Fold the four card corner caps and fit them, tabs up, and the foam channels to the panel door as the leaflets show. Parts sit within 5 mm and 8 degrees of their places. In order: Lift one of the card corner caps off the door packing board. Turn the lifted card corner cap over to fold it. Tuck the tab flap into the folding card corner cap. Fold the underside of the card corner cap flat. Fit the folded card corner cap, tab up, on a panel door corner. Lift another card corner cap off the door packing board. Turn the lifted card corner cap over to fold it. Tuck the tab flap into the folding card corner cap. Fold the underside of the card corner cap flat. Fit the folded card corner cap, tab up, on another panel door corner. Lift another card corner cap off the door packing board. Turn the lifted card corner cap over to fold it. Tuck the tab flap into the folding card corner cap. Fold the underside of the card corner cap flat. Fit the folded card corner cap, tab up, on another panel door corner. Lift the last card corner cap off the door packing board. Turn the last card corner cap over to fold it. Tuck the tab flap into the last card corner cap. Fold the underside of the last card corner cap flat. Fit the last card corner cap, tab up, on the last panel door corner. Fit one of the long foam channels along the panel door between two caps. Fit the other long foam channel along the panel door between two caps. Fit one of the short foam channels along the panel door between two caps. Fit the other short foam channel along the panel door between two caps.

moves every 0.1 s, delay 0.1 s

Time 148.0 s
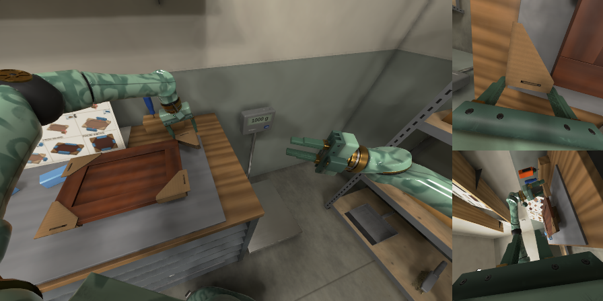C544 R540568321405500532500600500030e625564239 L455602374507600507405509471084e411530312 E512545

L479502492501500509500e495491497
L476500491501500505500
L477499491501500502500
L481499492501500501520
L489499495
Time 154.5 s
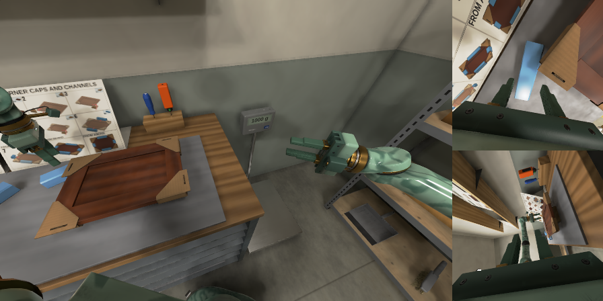C544 R541568321405500532500600500030e625564239 L351602338500600500564500423055e365538268 E512545

L501527500
L501516500
hold
hold
hold
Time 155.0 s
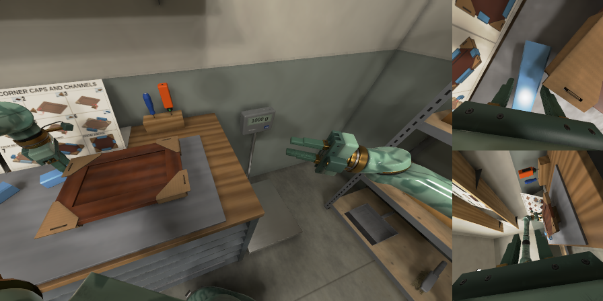C544 R541568321405500532500600500030e625564239 L352612338500600501564500423055e366539269 E512545

L500500499
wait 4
L500500500500500500497
hold
hold
L500500500500500500497
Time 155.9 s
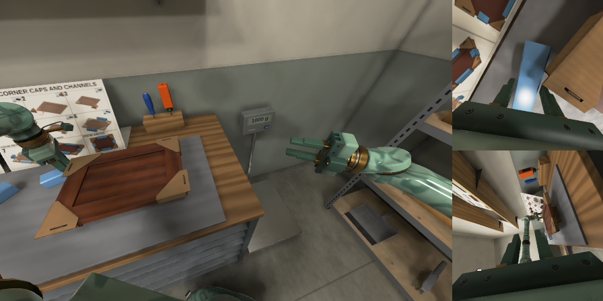C544 R541568321405500532500600500030e625564239 L352612338500600501564500423052e366539269 E512545

hold
L500499499500500500497
L500499499
L500499500500500500497
L500500500
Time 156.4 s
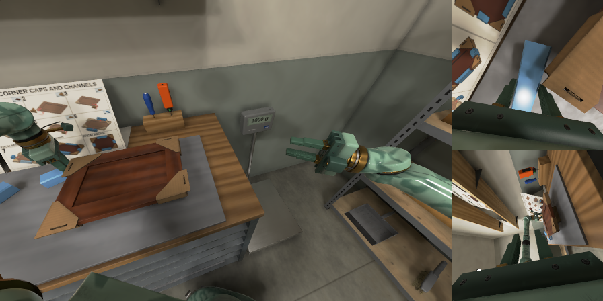C544 R541568321405500532500600500030e625564239 L352612338500600501564500423045e366539269 E512545

hold
L499500500500500500497
L495498507
L491495514
L489485518500500500497
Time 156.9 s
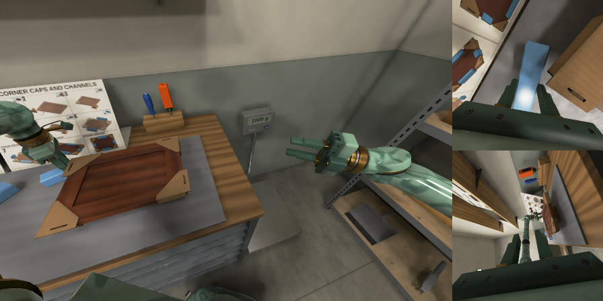C544 R541568321405500532500600500030e625564239 L350611341500600500564500423041e367539273 E512545

L490474516
L494460509
R500499499 L499453504501503500500
L507456503500515500497
L516466505500530500496
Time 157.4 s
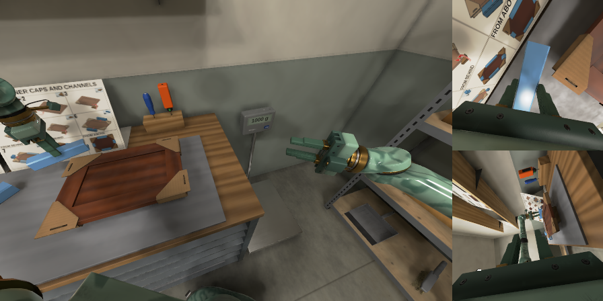C544 R541568321405500532500600500030e625564239 L348592346501600501557500418038e369534276 E512545

L524480508500543501508
L527493509500549501508
L528500509499551500500e503497507
L528501510499552500500e504496507
L529500510500553500500e504497507
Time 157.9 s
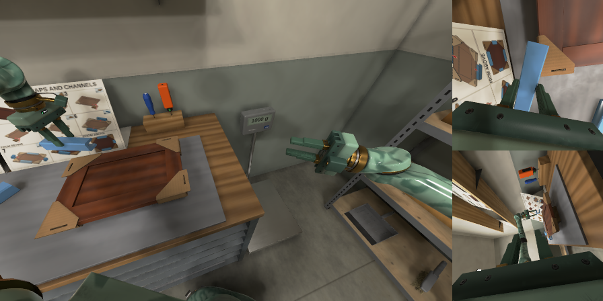C544 R541568321405500532500600500030e625564239 L362587351500600500475500403036e371533278 E512545

L528500509500552500500e505499507
L528500509500552499500
L528500509500552499500
L528500509500551500500
L528500510500552500500
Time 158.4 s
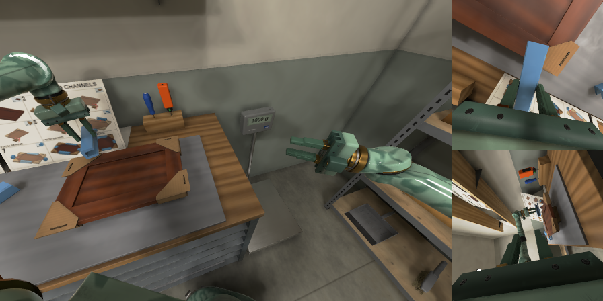C544 R541568321405500532500600500030e625564239 L376588355500600500407500463036e373532283 E512545

L529500510500553500500
L528500510500552500500
L528500510501553500500e509497513
L528500509500552500500
L528500509500552500500
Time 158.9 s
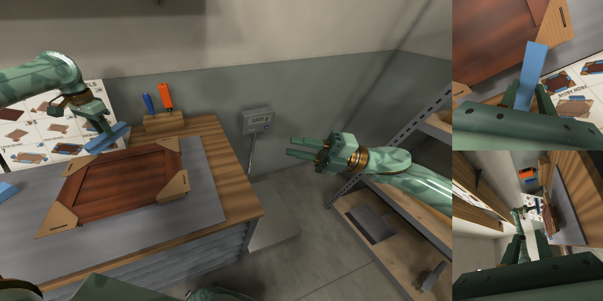C544 R541568321405500532500600500030e625564239 L391588361500600500416500554036e378532289 E512545

L527501509500551500500
L523500508501544499500
L518500506500533500500
L510500503500519500500
hold
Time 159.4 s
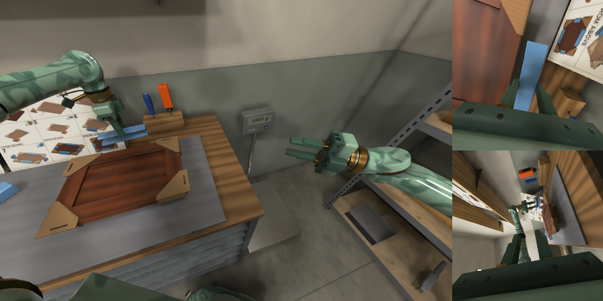C544 R540568321405500532500600500030e625564239 L402589364500600500468500595036e382534294 E512545

hold
hold
hold
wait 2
L503504500500501500500
L505510500501502500500
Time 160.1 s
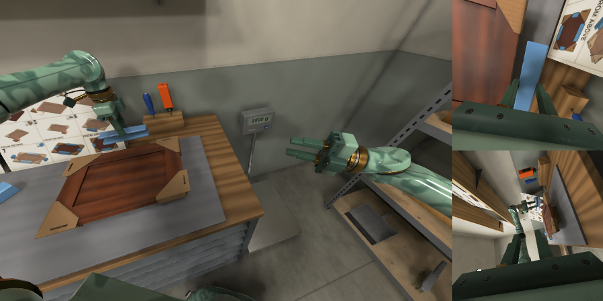C544 R541568321405500532500600500030e625564239 L402589364500600500469500595036e382534294 E512545

L505518499
L502521497
L502519493500500500500
L503513491
L503508489
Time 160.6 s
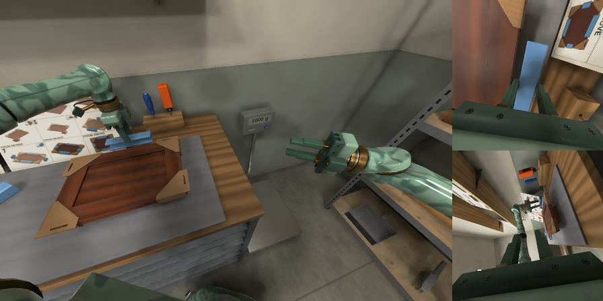C544 R541568321405500532500600500030e625564239 L404598363500600501471499596036e381538293 E512545

L503505489
L503503490
L503502490
L503500490
L503499490
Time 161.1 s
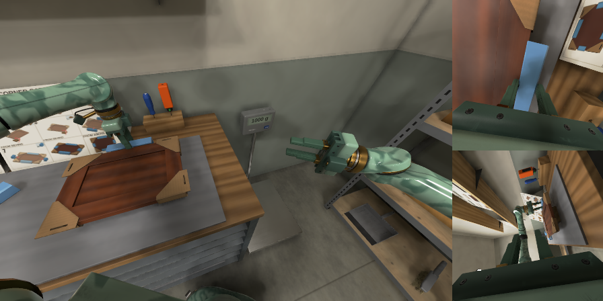C544 R541568321405500532500600500030e625564239 L405600357500600501471499596036e378538289 E512545

L502499492
L502500493
hold
hold
hold
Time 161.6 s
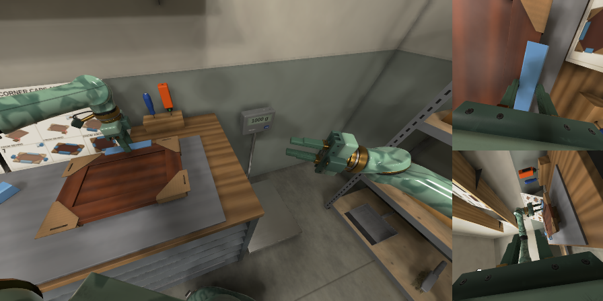C544 R541568321405500532500600500030e625564239 L406600354500600501471499596036e377538288 E512545

hold
hold
hold
L500499499
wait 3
L500500500500500500520
hold
hold
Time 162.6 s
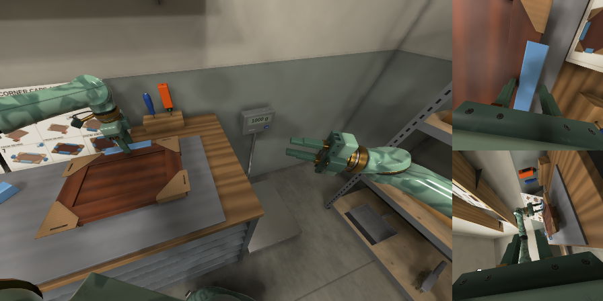C544 R541568321405500532500600500030e625564239 L406600354500600501471499596056e377538288 E512545

hold
L501500498496500499500
L501502496489500496500
L502502495487500496500
L502501493
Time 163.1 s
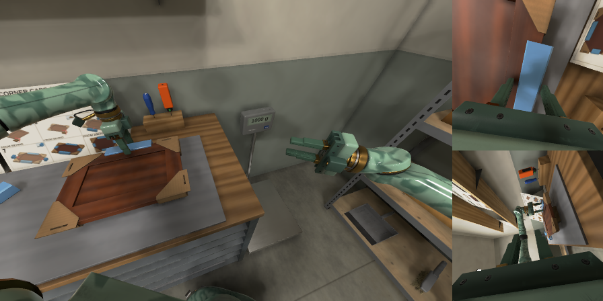C544 R541568321405500532500600500030e625564239 L407601353504599489471512595056e380538291 E512545

L503499492
L502498491
L502499494
hold
L500499500
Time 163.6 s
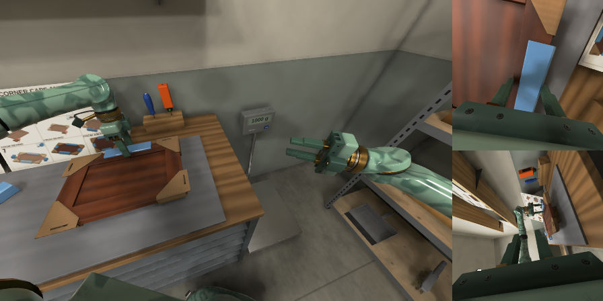C544 R541568321405500532500600500030e625564239 L408601350504599487471513595056e378538290 E512545

L499498502
L498492504
L499483504e502491502
L499482502
L500489500
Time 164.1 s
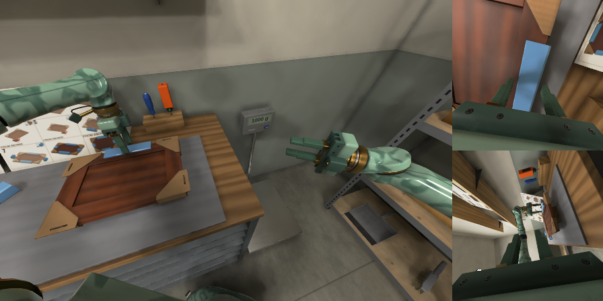C544 R540568321405500532500600500030e625564239 L407595352504599487471513595056e379535290 E512545

hold
hold
hold
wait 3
L496499485501502500505
L493499469503505500500
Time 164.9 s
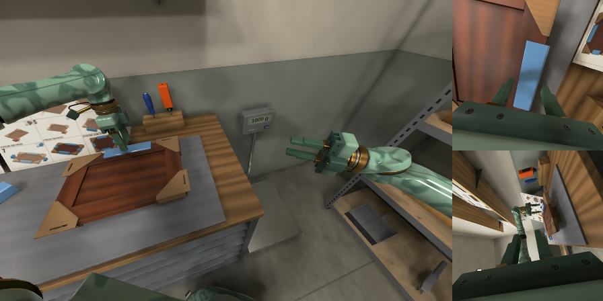C544 R541568321405500532500600500030e625564239 L407595351504599487471513595057e378535289 E512545

L489498453505508501500
L487498445505510501500
L487498443505511501500
L487498444505511501500
L489498451504509501500
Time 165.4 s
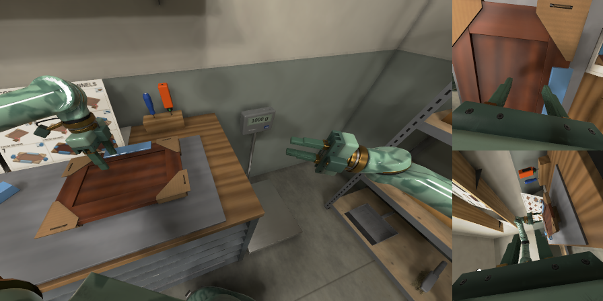C544 R541568321405500531500600500030e625564239 L401594326501600496487504599061e363539262 E512545

L492498461503507501500
L496499478501504500500
hold
hold
hold
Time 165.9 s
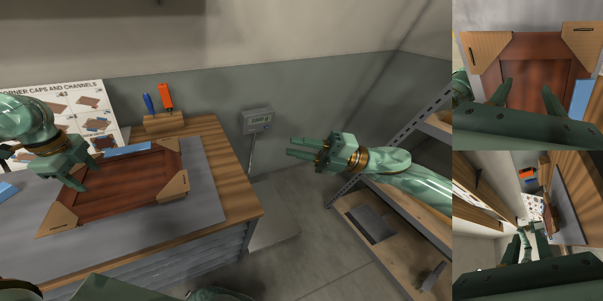C544 R541568321405500532500600500030e625564239 L398594313500600500495500600061e361541251 E512545

hold
B498502501
B494507503
B489514506
B484520509
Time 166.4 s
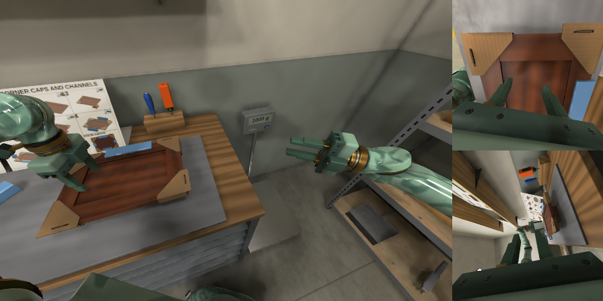C544 R540568321405500531500600500030e623564239 L398594313500600500495500600061e359541249 E512545

B479524511
B476528513
B473532515
L499500499 B470535516
B468537517
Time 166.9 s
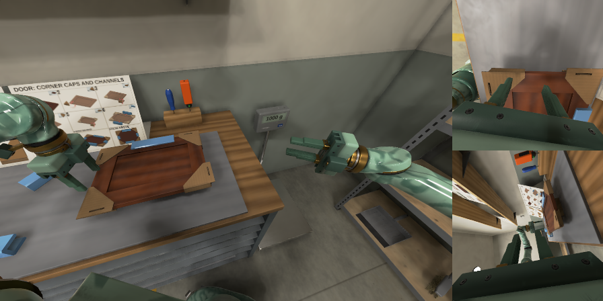C544 R540568321405500531500600500030e623564239 L398594313500600500495500600061e358541248 E512545

B467539518
B467539518
B468538518
B469536517
B470535516
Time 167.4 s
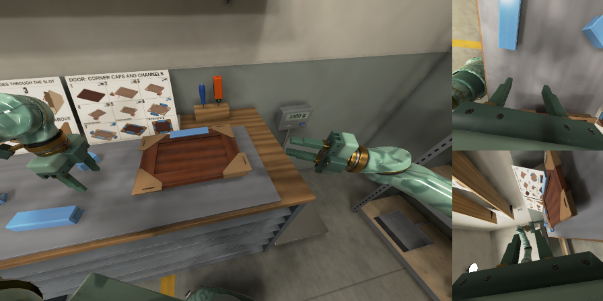C544 R541568321405500532500600500030e623564239 L398594313500600500495500600061e358541249 E512545

B473532514
B476528513
B480524511
B485518508
B489513506
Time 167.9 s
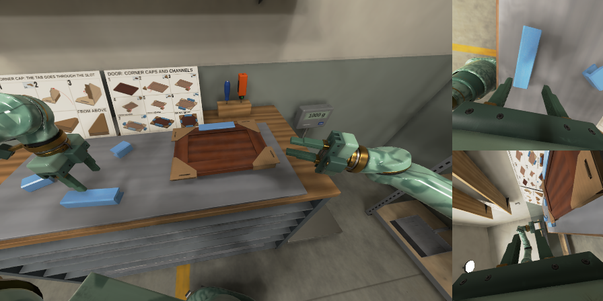C544 R541568321405500532500600500030e625564239 L398594313500600500495500600061e360541250 E512545

B494507503
hold
hold
hold
hold
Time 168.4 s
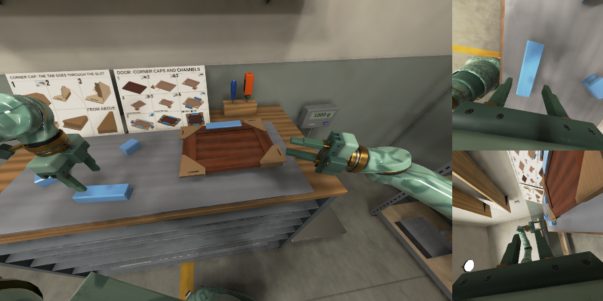C544 R540568321405500532500600500030e625564239 L398594313500600500495500600061e360541250 E512545

hold
L499514500
L498528501
L497537501
L497537501501501500500
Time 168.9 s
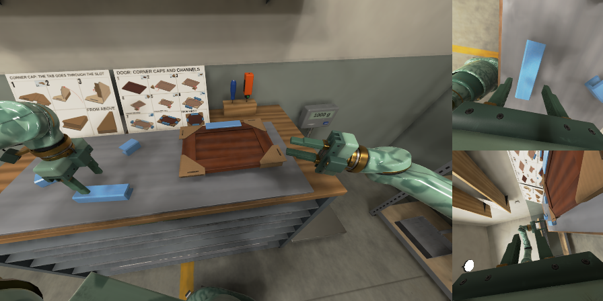C544 R541568321405500532500600500030e625564239 L397601313500600500495500600061e361541251 E512545

L498528500
L500516499
L500507499
hold
hold
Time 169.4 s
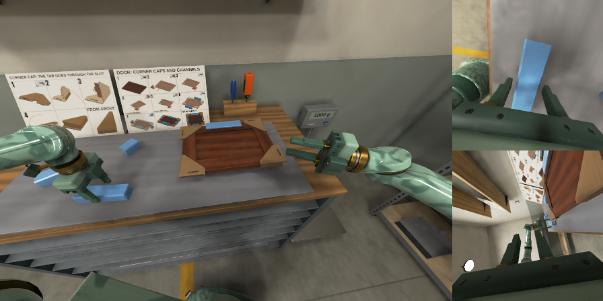C544 R541568321405500532500600500030e625564239 L397612314500600500496500600061e361541252 E512545

L500499500
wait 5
L499500499
hold
hold
hold
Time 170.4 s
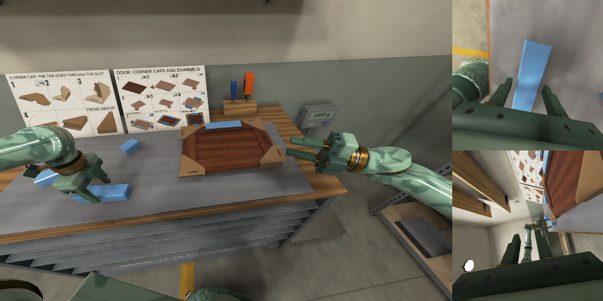C544 R541568321405500532500600500030e625564239 L396612313500600500496500600061e361541252 E512545

hold
L500500500500500500497
L500500500500500500496
L500500499500500500497
hold
L500499500500500500497
hold
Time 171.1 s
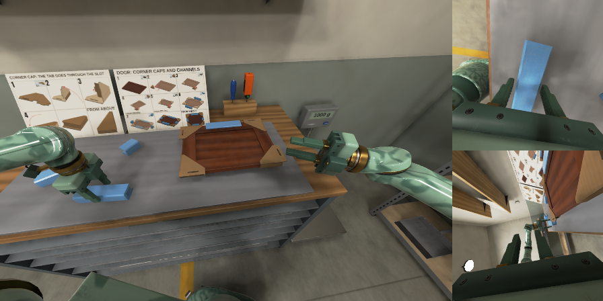C544 R541568321405500532500600500030e625564239 L396612313500600500496500600052e361541252 E512545

L500500500500500500497
hold
L500500499500500500497
hold
L500499500500500500497
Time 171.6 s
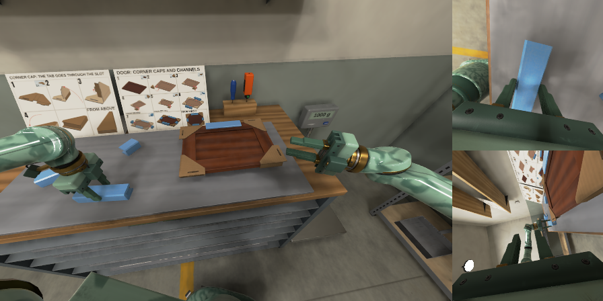C544 R541568321405500532500600500030e625564239 L396612313500600500496500600046e361541252 E512545

hold
L500497500
L500487499500500500497
L500473499
L501460500
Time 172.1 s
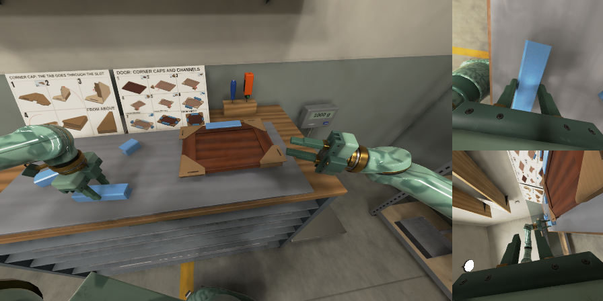C544 R541568321405500532500600500030e625564239 L396609313500600500495500600042e361541250 E512545

L504453500500499500497
L518457501
L534466502
L550482504499499500500
L560493504500499500497
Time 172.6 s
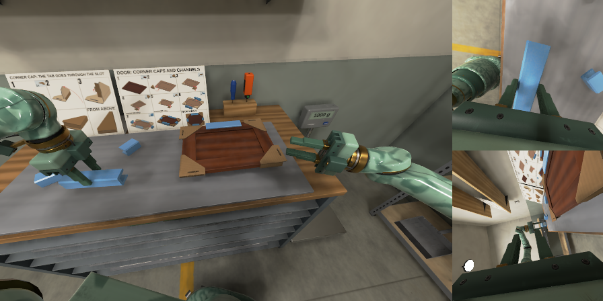C544 R541568321405500532500600500030e625564239 L406589314500600501494499600039e362539258 E512545

L565499504500499499496
L565500503500499499508e522491554
L565500504500498499508
L564499504
L566500503500499499500
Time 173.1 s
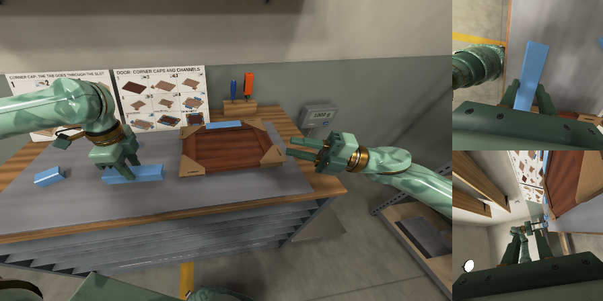C544 R540568321405500532500600500030e625564239 L438588316500600501491499600037e375535286 E512545

L566499503500499499500
L565499504500498499500
L564500504500498499500
L564500504
L564500504500499499500
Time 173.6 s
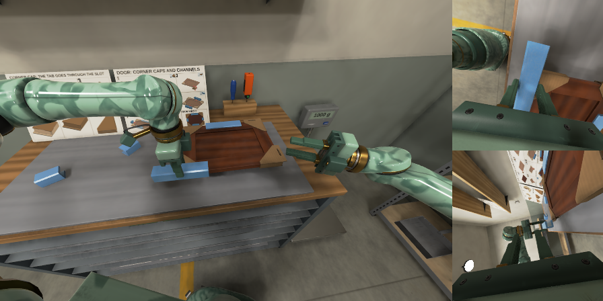C544 R540568321405500532500600500030e625564239 L472588317499600500489500599037e403530309 E512545

L565499504500498499500
L564499503
L554499503501499499500
L541500502
L523500501
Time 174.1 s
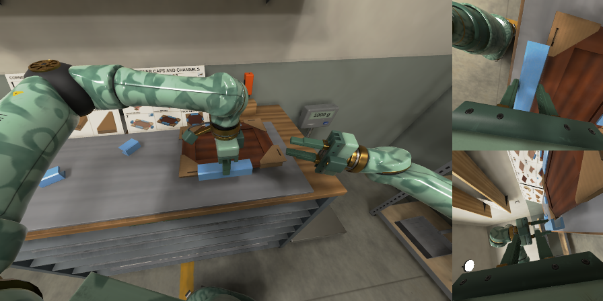C544 R540568321405500532500600500030e625564239 L502588318499600500487500599037e432528316 E512545

hold
hold
hold
hold
hold
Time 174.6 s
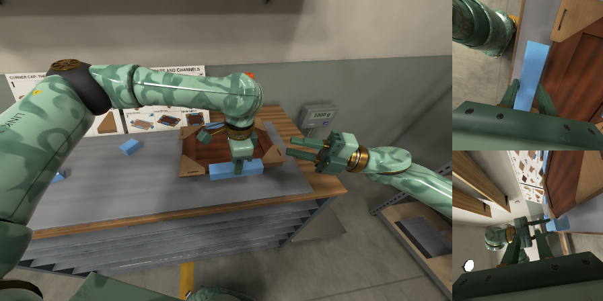C544 R540568321405500532500600500030e625564239 L506588318500600500487500599037e434528317 E512545

hold
L501505501
L502512502
L501520502
L499522503
L498520506
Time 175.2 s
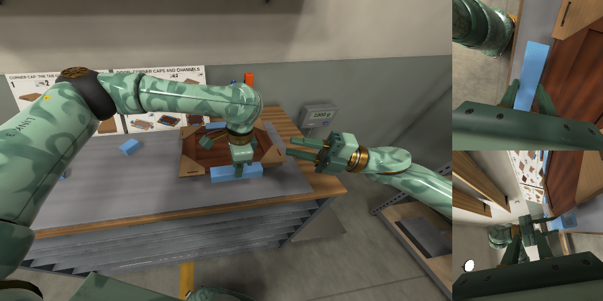C544 R540568321405500532500600500030e625564239 L507596319500600500487500599037e434533317 E512545

L498513509
L498508510
L498505510
L498503510
L498501509
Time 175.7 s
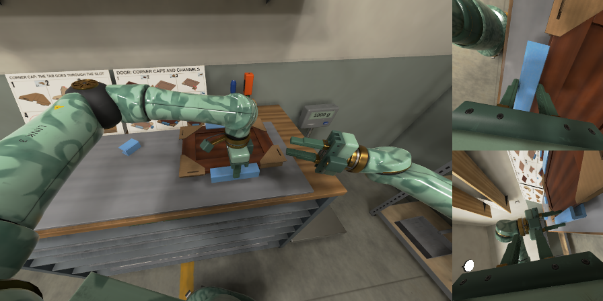C544 R541568321405500532500600500030e625564239 L506600324500600500487500599037e434537317 E512545

L498500509
L498500509
L499499509
L499499507
hold
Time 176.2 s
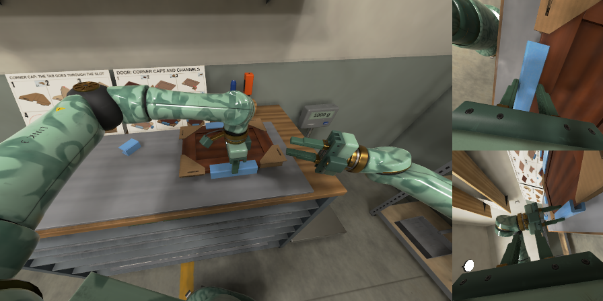C544 R541568321405500532500600500030e625564239 L505601329500600500487500599037e434538317 E512545

L500499502
L500499501501500500508
L500499501501500500508
L500499500500500500508
L500499500500500500508
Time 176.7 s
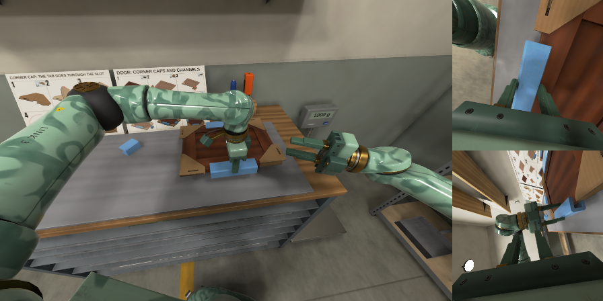C544 R540568321405500532500600500030e625564239 L505601329500600500487500599043e434538317 E512545

L500499500500500500508
L500499500501500500508
hold
L499499500500500500508
hold
hold
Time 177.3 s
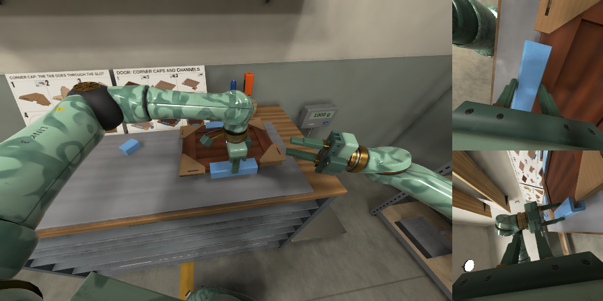C544 R540568321405500532500600500030e625564239 L505601329500600500487500599044e434538317 E512545

L500498499501501500500
L501496499
L501496500500501500508
L500497502
L499498504
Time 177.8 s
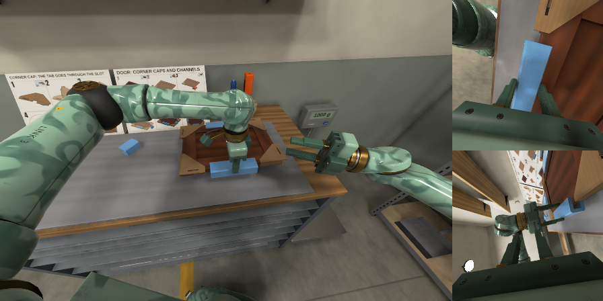C544 R541568321405500532500600500030e625564239 L506600330500600500488500599045e434538317 E512545

L499499504
hold
hold
hold
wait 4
L500498500500500500511
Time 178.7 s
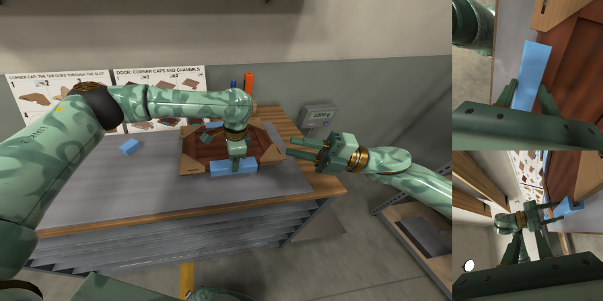C544 R541568321405500532500600500030e625564239 L505600331500600500488500599045e434538317 E512545

hold
hold
hold
L499501500505500500500
L499504502512500501500
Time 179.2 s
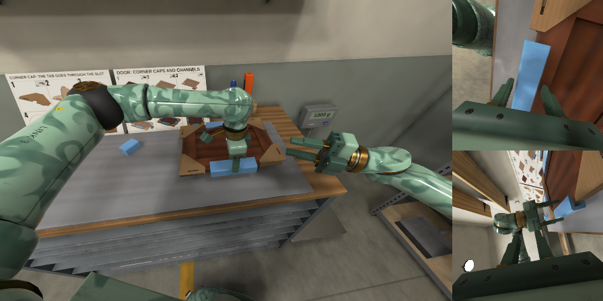C544 R541568321405500532500600500030e625564239 L505600331500600501488499599056e434537317 E512545

L499503505513500502500
L499501506
L499499507502500500500
L498499508
L499499506
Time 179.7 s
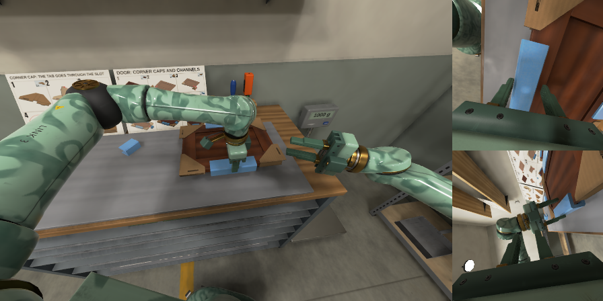C544 R540568321405500532500600500030e625564239 L505601334499599514488486598056e434537317 E512545

hold
L500499500
L500498497
L500492495
L500482495
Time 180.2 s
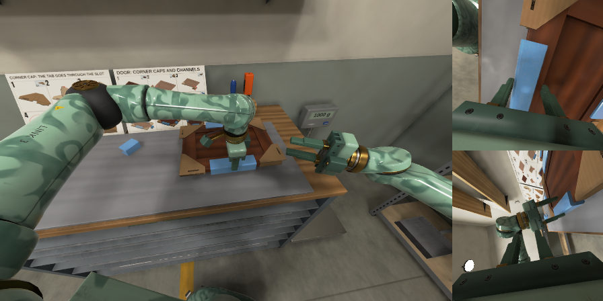C544 R540568321405500532500600500030e625564239 L505600334499599514488486598056e434536317 E512545

L500481497
L501489498
L500498499
hold
hold
